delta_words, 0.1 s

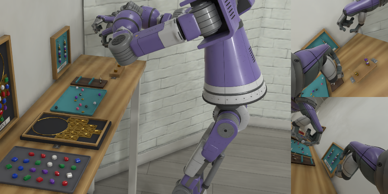R -211 573 1839, -47 74 -47, -53 -67 -52, 8, tips 17 31 106, 18 64 108, 6 43 74, -10 40 66. L -131 595 1701, 0 100 0, 94 0 -35, 1, tips 18 -35 106, 18 -58 107, 6 -43 68, -10 -41 61. Base. Camera 729, 2 44 90, 100 -4 0

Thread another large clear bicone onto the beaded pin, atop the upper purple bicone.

R down 1 tipaway 0 open 1t500499500i500500500m500500500r500500501 L right 17 up 2 away 50 tipaway 0 close 1t500499500i500502499m500500500r500500500
